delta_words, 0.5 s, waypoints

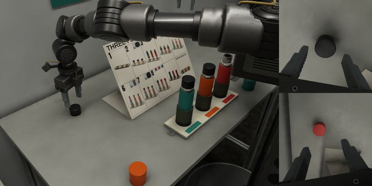R 227 416 1315, 0 100 0, 90 0 -44, 56. L -256 619 823, 0 100 0, 43 0 90, 62. Base. Camera 687, 0 58 81, 100 0 0

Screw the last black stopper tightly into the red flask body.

R away 1 tipaway 0 L right 1 down 47 tipaway 0 B500500500
